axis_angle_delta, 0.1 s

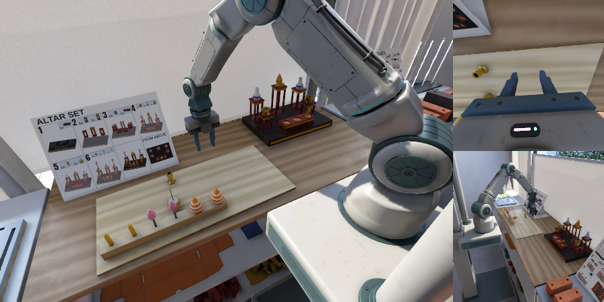R 557 232 116, 0 0 -100, 3 -100 0, 46. Base. Camera -99 413 587, 74 -30 -60, -41 -91 -6

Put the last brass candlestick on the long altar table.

position: -0.6 6.0 -0.5; rotation: -0.03 -0.01 -1.00 4.2; gripper: 4.7
base: 0.0 0.0 0.0
